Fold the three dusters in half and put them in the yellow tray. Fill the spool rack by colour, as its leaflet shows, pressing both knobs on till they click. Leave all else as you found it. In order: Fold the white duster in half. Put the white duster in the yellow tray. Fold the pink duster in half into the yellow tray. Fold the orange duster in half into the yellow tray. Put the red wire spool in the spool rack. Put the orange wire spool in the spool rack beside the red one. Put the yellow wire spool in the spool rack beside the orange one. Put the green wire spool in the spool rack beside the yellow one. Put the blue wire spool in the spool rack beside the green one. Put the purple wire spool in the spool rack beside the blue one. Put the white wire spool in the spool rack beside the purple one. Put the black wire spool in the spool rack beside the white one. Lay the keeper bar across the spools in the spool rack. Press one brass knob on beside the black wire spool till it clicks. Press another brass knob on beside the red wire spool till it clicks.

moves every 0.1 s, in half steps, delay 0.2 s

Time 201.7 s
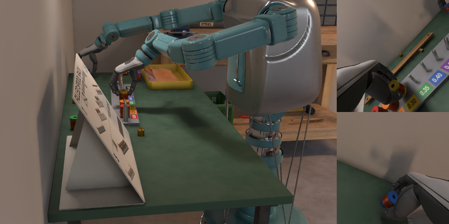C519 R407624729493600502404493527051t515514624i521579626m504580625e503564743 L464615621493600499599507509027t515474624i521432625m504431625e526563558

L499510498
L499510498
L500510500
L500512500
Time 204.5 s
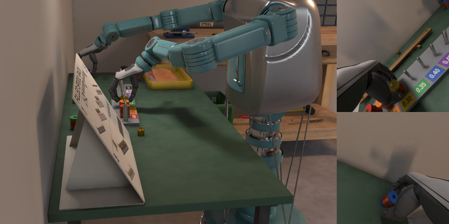C519 R407624729493600502404493527051t515514624i521579626m504580625e503564743 L464621621493600499599507509035t516477625i522428625m504427625e527565559

hold
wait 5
L500498500
L500488500
L500476500
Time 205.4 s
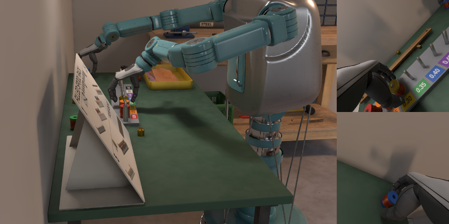C519 R407624729493600502404493527051t515514624i521579626m504580625e503564743 L464621621493600499599507509048t516485625i522422625m504422625e527565559

L502460499
L499448494
L486444481500496500500
L475452464500494500500
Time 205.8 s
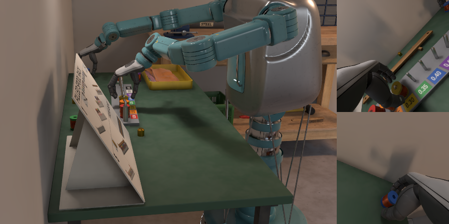C519 R407624729493600502404493527051t515514624i521579626m504580625e503564743 L464616621493600499599507509048t516485625i522422625m504422625e526563558

L466474448500492500500
L460492440498490501500e507486484
L459502438498488501500e506490487
L457502438499488503500e506494487
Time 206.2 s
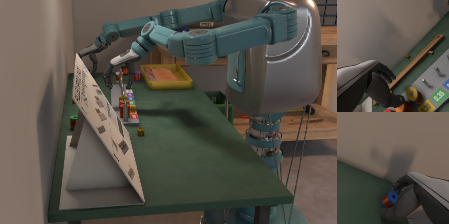C519 R407624729493600502404493527051t515514624i521579626m504580625e503564743 L459606614492600499599508513048t516485625i522422625m504422625e527558555

L458504436501490502500
L458502436501490502500
L458502436498490501500
L458502439498490501500
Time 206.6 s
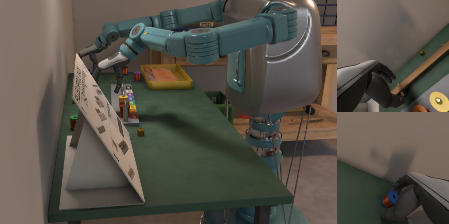C519 R407624729493600502404493527051t515514624i521579626m504580625e503564743 L450607601492600498597508521048t516485625i522422625m504422625e528557553

L458504439499490503500
L459506438499488503500
L459512438499490503500
L461522442498492501500
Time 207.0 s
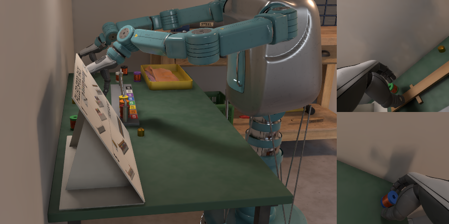C519 R407624729493600502404493527051t515514624i521579626m504580625e503564743 L441607588491600497596509528048t516485625i522422625m504422625e528557552

L466538448
L473550460
L484554477501500502500e496518517
L492550491
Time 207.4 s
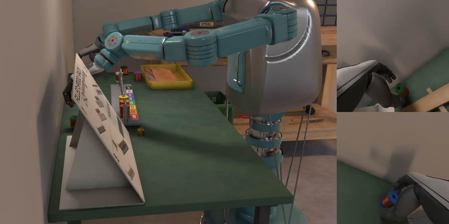C519 R407624729493600502404493527051t515514624i521579626m504580625e503564743 L433612576491600496594510533048t516485625i522422625m504422625e527559555

L499538498
L500528500
L500514500
hold
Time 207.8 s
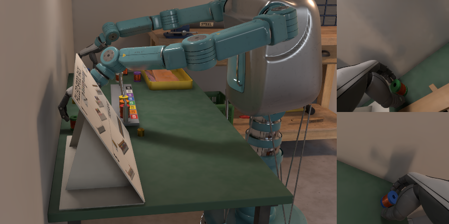C519 R407624729493600502404493527051t515514624i521579626m504580625e503564743 L431622573491600497594510533048t516485625i522422625m504422625e527563558

L500500500
hold
Lt499498500i500501500m500501500
Lt499494500i500505500m500505500
hold
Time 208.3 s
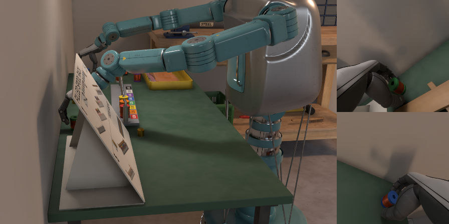C519 R407624729493600502404493527051t515514624i521579626m504580625e503564743 L431624573490599497594510533048t516485625i522422625m504422625e527564559

Lt500494500i500505500m500505500
Lt500495500i499500500m500505500
Lt500495500m500505500
Lt500495500i500499500m500505500
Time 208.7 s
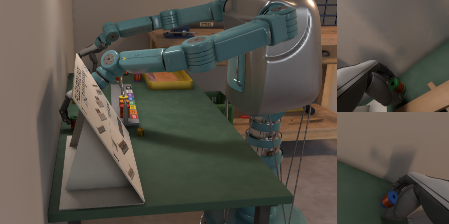C519 R407624729493600502404493527051t515514624i521579626m504580625e503564743 L431624573490599497594510533037t515478625i522427626m504427625e527564559

Lt500495500m500501500
Lt500495500m500499500
Lt500498499i500502499m500502499
L500500500t500495498i500505499m500504498
